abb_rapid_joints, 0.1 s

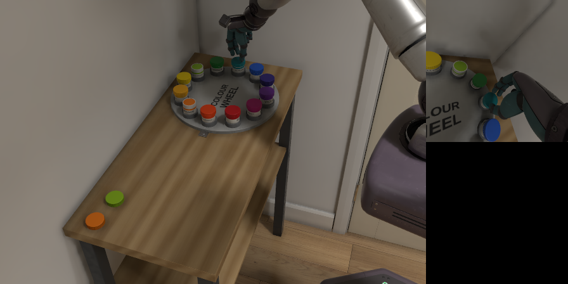R joints 25 59 -1 72 -11 13 15, 679 -285 79, 0 0 -100, 87 -50 0, 25, tips 15 27 125, 24 66 125, 6 66 125, -10 40 66, -21 39 59. Torso joints 701. Base. Camera 11 785 848, 44 -60 -66, -83 -56 -4
MoveAbsJ [24.9,59.2,-0.6,71.6,-10.8,12.5,14.7], vmax, fine, tool0;
g_MoveTo 24.6;
Set_thumb [15.0,26.7,124.6];
Set_index [23.8,66.1,125.4];
Set_middle [6.1,66.4,125.4];
Set_ring [-10.0,40.0,65.8];
Set_little [-21.2,38.9,59.4];
Set_torso [701.2];
Set_base [0.0,0.0,0.0];

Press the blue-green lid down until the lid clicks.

MoveAbsJ [24.9,59.3,-0.7,71.5,-10.8,12.4,14.8], vmax, fine, tool0;
g_MoveTo 15.5;
Set_thumb [15.0,30.7,123.6];
Set_index [23.8,63.1,124.4];
Set_middle [6.0,64.4,124.4];
Set_ring [-10.0,40.1,65.8];
Set_little [-20.9,38.9,59.7];
